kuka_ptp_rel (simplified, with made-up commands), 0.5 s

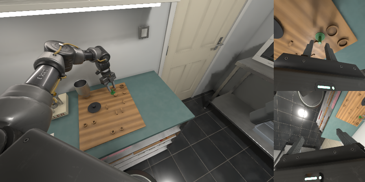R joints 151 41 -78 139 -68 58 -137, 266 -183 488, 11 16 -98, 20 96 18, 110. L joints 92 38 -122 59 -63 27 8, 600 426 66, -5 -17 -98, 96 -29 0, 39. Torso joints 812. Base. Head 21 46. Camera 125 29 649, 64 25 -72, 36 -93 0

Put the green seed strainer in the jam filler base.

L: PTP_REL {A1 -1.54, A2 -0.43, A3 0.04, A4 -1.16, A5 1.05, A6 -0.09, A7 -0.28}
L: GRIP(22.7)
